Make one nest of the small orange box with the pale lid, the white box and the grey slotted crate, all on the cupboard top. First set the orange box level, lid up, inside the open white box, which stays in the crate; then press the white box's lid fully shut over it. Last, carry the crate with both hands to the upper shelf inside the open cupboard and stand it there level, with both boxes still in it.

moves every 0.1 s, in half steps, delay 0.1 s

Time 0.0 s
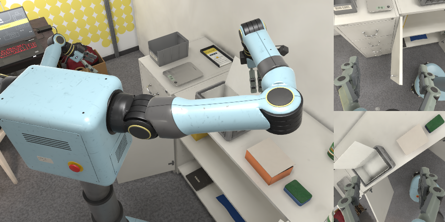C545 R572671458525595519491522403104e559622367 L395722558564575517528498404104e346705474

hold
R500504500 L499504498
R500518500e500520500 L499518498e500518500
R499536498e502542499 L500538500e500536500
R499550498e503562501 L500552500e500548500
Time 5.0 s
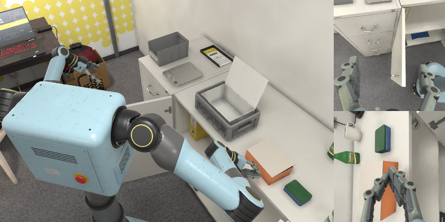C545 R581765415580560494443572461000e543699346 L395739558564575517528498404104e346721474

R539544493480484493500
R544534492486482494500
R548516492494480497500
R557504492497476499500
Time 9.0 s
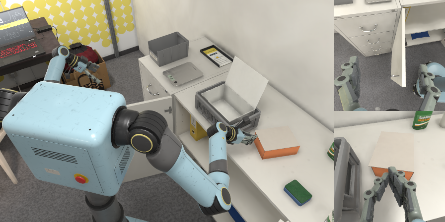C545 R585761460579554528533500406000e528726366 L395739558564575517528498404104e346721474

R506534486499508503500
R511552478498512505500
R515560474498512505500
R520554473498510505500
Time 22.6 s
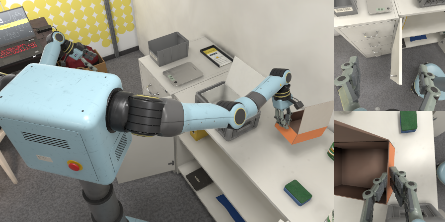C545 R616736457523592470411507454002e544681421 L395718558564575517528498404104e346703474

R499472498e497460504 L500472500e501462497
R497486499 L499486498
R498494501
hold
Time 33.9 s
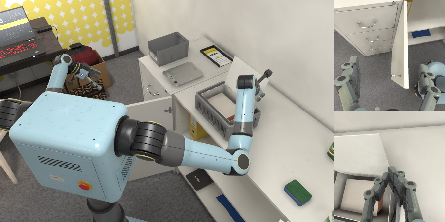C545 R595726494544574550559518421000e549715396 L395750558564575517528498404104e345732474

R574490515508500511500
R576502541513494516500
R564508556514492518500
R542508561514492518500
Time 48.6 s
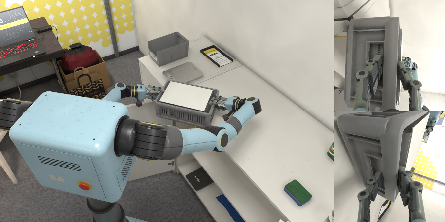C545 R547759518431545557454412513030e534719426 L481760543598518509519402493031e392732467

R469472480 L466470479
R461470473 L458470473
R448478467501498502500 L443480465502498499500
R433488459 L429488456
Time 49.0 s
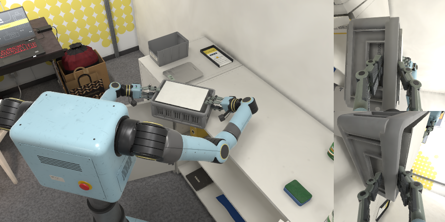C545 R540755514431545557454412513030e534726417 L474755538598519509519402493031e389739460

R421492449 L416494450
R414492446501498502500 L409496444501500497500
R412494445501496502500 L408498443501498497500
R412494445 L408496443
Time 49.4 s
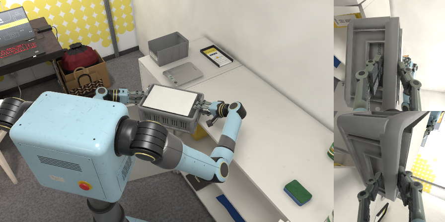C545 R523755504431545557454412513030e532734401 L457755528598519510519402494031e380748447

R412494445 L408496443
R412494445501496502500 L409496444500500500500
R419496450 L415498448
R432496457 L428498455502498499500
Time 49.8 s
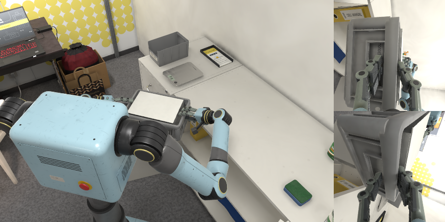C545 R505754493430545556453412512030e529739385 L438754516598519511519402494031e364754435

R450496470 L448498467
R468496479 L466498479
R485496490 L484498491
R495496496
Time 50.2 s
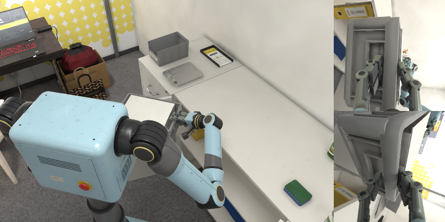C545 R496754487430545555453412511030e526741378 L429754510598518512519402494031e351755427

hold
hold
R500500500 L497500499
R500506500e501508502 L497508499e498508501
R499518498e503518501 L497518499500500500500e498520501
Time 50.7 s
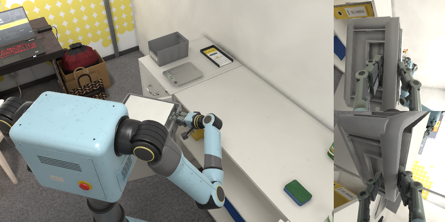C545 R495754487429545555453412511030e525741377 L429754510598518512519402494031e350755427

R499528498e504530500 L499528498e498532501
R501534497e506536499 L500536500e498540501
R502542499e504542500 L500546500e500544500
R502552499e500546500 L500554500e499546498
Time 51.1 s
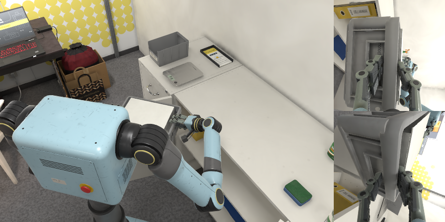C545 R495760487429545555454412511030e526746377 L429760510598518512519402494031e350761427

R500552500e500546500 L497552499e499546498
R499548498e502544499 L497550499e497546499
R499542498e504542498 L497544499e497544499
R501542497e504540498 L499544498e498544501
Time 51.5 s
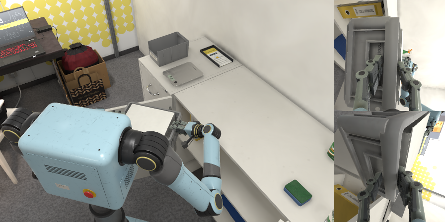C545 R495771487429545555453412511030e525756377 L429771510598518512519402494031e350770427

R502538499e506540499 L499540498e498544501
R501540497e506540499 L499542498e498544501
R499538498e506540499 L497540499e496544502
R499542498e504540500 L497542499e498544501
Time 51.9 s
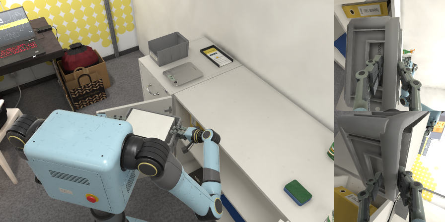C545 R496780487429545555453412511030e526765377 L429781510598518512519402494031e350779427

R500540500e507540501 L498540501e498544501
R502540499e507540501 L500542500e498544501
R502540499499500503500e506540499 L499544498e498544501
R501540497e506538499 L499542498e497544499
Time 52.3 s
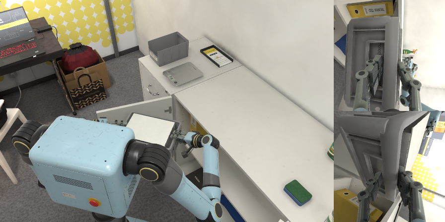C545 R495789487429545555453412512030e527773377 L429790510598518512519402494031e350788427

R499538498e508538498 L497540499e496544500
R499538498e508538498 L497540499e496544502
R500542500e506540499 L497542499e497544499
R502542499e508538498 L500542500e498544501
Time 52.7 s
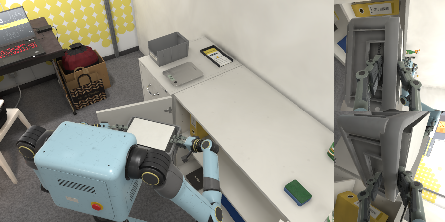C545 R495798487429545555453412512030e528782377 L429799510598518512519402495031e350797427

R502540499e510538497 L500540500e498544501
R501540497e510536497 L499542498e498544501
R499538498e508536498 L497540499e496544500
R500534500501500502500e512534498 L497538499e496544502
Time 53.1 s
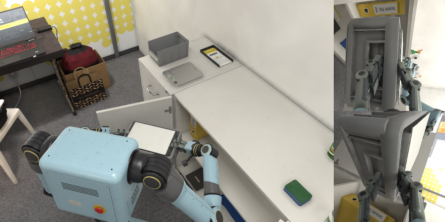C545 R496807487429545554454412512030e529790377 L429808510598518512519402495031e349807427

R500526500e517530498 L498528501e495544503
R502516499e515520499 L500518500e496532502
hold
hold
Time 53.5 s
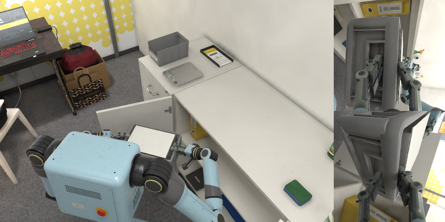C545 R496814487429545554453412512030e532796377 L429814510598518512519402494031e349815428

hold
hold
hold
R504512500 L503514501
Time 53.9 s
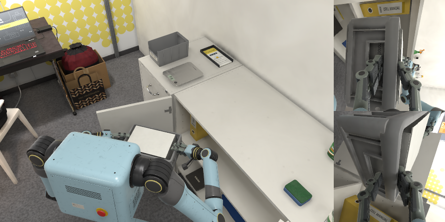C545 R496814487429545555453412511030e532796377 L429814510598518512519402494031e349815428

R507530501 L508530502
R515556503 L514556506
R522574504501502502500 L521574509500502500500
R532588508 L532588513
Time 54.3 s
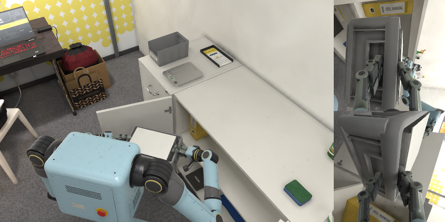C545 R497820487429545555453412511030e529799377 L430820510598518512519402494031e352816428

R541590510499504503500 L543590516500502500500
R559576516 L557578522
R571558523 L572558529
R582536531500504500500 L582536535501502502500
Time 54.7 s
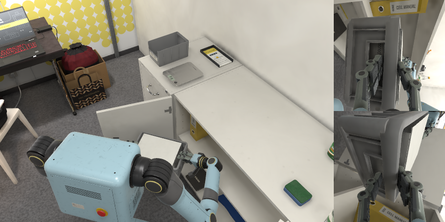C545 R506838490429544555454412511030e524803383 L439838514598518510518402494031e363816432

R588524532 L588524537
R589514531500506500500 L590516536
R589514527 L588516532500500500500
R586514520 L585514527500502500500
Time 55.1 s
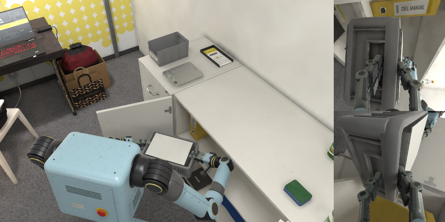C545 R523844497429543556455411511030e528801396 L457845522598518509519402493030e377813444

R581514516497504499500 L580514523
R567514512 L566514517
R552514508499504498500 L550514512
R535516506 L532516508
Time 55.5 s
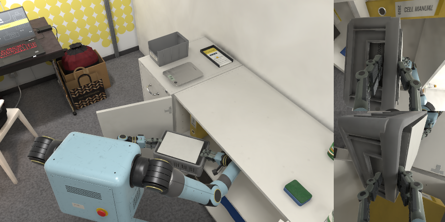C545 R539848501430543557455411512030e532796410 L474848526598518508518402494030e388807455

R521516505 L519514506
R508510502 L506508503
hold
R501498497497502499500
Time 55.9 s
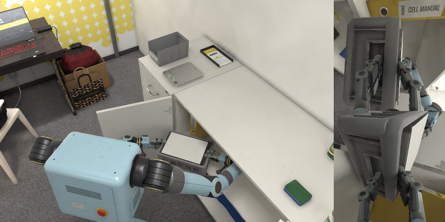C545 R544851502431543558455412512030e533793417 L478852528598518508518402494030e391803461

hold
hold
L498498501
R502502499 L498500501
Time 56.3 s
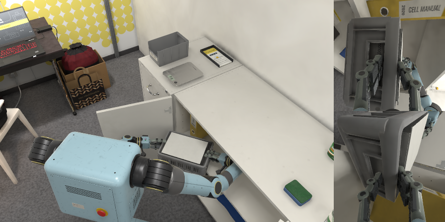C545 R544851502431544558455412513030e533793417 L479852528598518507519402494030e391803461

R502504499 L498504501
R500506500 L498506501
R499504498 L498504501
R501504497 L498504501
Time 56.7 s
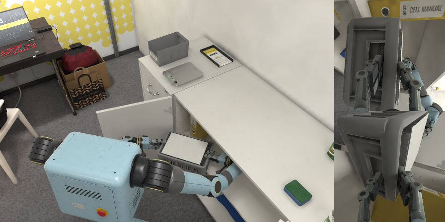C545 R544852502431544558455412513030e533793418 L479853528598518508519402494030e391803462

R502504499 L500504500
R502506499 L498506501
R500506500 L497506499
R499496498 L499496498500500500500
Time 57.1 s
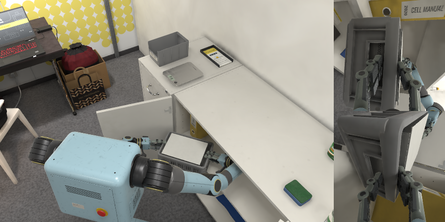C545 R544853502431544558455412513030e533792419 L479854528598518508518402494030e391802463

R501496497 L500496500503500501500
hold
R500496500500500500500
hold
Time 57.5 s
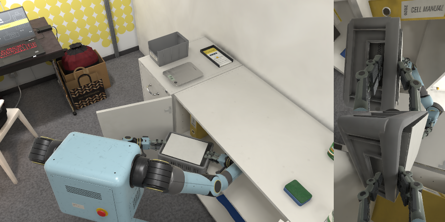C545 R544853502432544558455412513030e533793418 L479854528598518508518402494030e391802463

hold
R501502497 L497500499504500500513
R501504497 L497502499503500501500
hold
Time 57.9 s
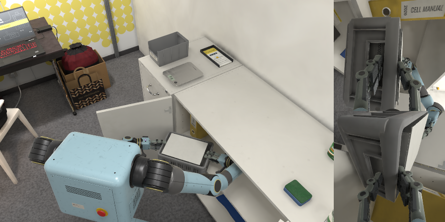C545 R544853502431544558455412513030e533793419 L478854528598518508518402493033e391802463

hold
hold
hold
R507504487500504500500
R518504474500510500500
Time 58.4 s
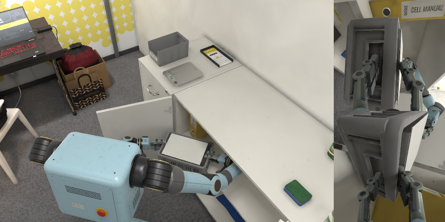C545 R544853502432544558454412513030e533792419 L478854528598518508519402493044e391802463

R533504455499518503500
R542504443499524503500 L499500498
R547504436500526500500 L485500490
R548504433500528500500 L466500479
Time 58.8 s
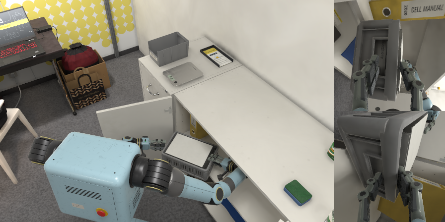C545 R550853495439544566457412519030e534795406 L478854528598518508519402493044e391802463

R548504433500528500500 L438500465
R549504435499528498500 L421498454
R548504440499526498500 L406500444
R545504444499526498500 L404500443
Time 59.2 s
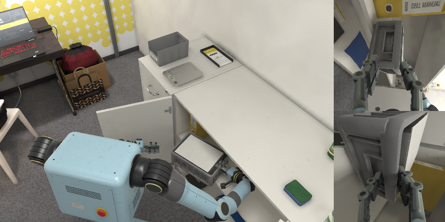C545 R560853483453543577462411527030e538793387 L467854521598519508519402493044e384810450

R544502447499524498500 L406500444
R544502447499524498500 L413498447
R544502451499524498500 L433498459
R543502454499522498500 L454498473
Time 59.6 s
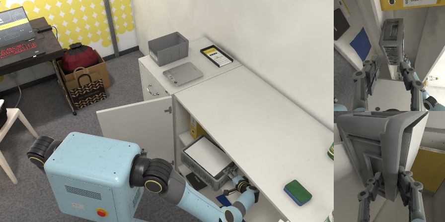C545 R569854472468543584468411533030e540788375 L448854510598519508520402493044e370815434

R546502455499520498500 L477498487499502498500
R548500454499520498500 L493500495
R547500457499520498500
R549500460499518498500
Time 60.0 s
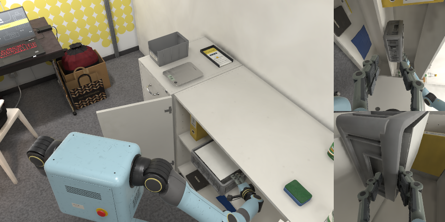C545 R579854463481543588473411538030e542783368 L442854506598518507519402493044e365816430

R551500464497516499500
R554500469497516499500
R556500477498516501500
R558500485498514501500
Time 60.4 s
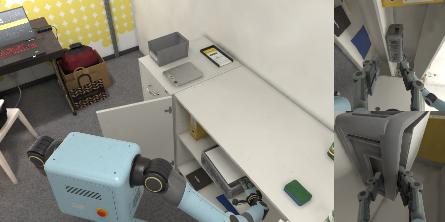C545 R589854456492544590477412541030e543781366 L442854506598518507519402493044e366816430

R560502497498510501500
R559502509498508501500
R547502516
R531502515499502503500
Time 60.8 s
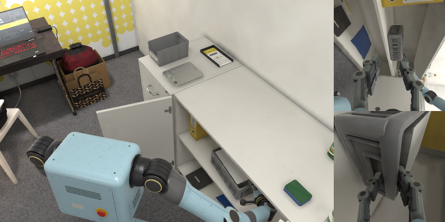C545 R601854455498544590479412543030e544783374 L442854506598518507519402493044e366816430

R514502509
hold
hold
R500500500500500500500
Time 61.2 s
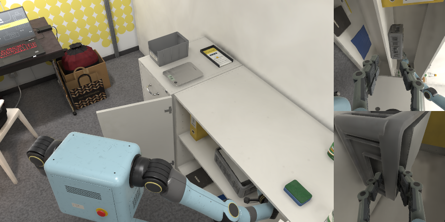C545 R606854457498544590479412543030e545784382 L442854506598518507519402493044e366816430

hold
hold
hold
R500500500500500500511
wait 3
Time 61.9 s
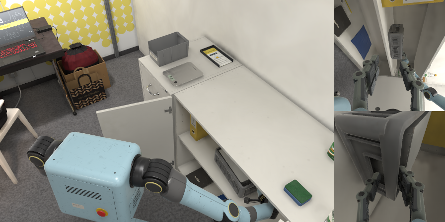C545 R606854457498544590479412543041e545784382 L442854506598518507519402493044e366816430

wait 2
R503492489501500502500
R508484477
R511480469500500500500
R505478470496498497500
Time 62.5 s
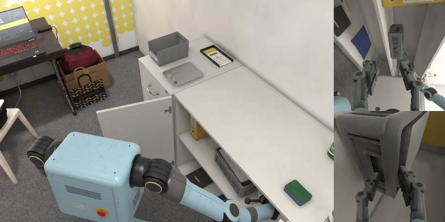C545 R607853455498544590480412542041e546783380 L442854506598518507519402493044e366816430

R487476475490494494500
R459478479484486491500
R428488475481476490500
R405498467484466491500
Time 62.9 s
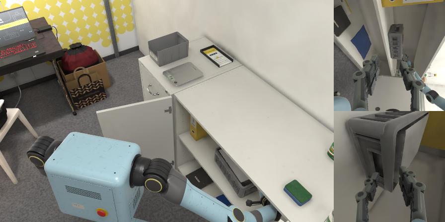C545 R604848449496550587474416547041e548775368 L442854506598518507519402493044e366816430

R395508461488460495500
R393514457494456497500
R397518456496454497500
R398520455499454498500
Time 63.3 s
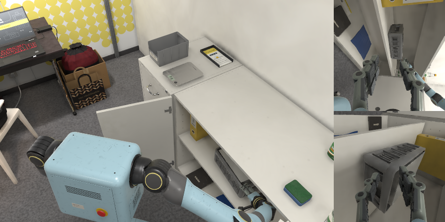C545 R583850442478558578458422546041e551763359 L442854506598518507519402493044e366816430

R398524455498454501500
R398526455499454503500
R404526456502456504500
R414526458502460504500
